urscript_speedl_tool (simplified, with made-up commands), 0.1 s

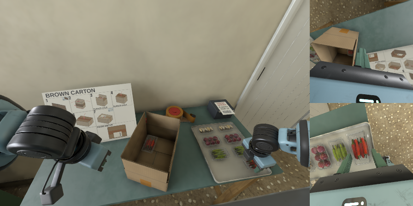R 430 567 263, 28 96 4, 13 1 -99, 58. L -160 377 178, 10 97 23, -94 2 34, 0. Base. Head -9 40. Camera 620, 0 65 76, 100 0 0

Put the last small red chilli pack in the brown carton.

right: speedl(in_tool([0.034, -0.006, -0.256, 0.07, -0.01, -0.16]), a=5)
right: rq_move(127)
left: speedl(in_tool([0.000, 0.000, 0.000, 0.00, 0.00, 0.00]), a=5)
left: rq_move(254)
set_base([0.000, 0.000, 0.00])
set_head([0.00, 0.00])
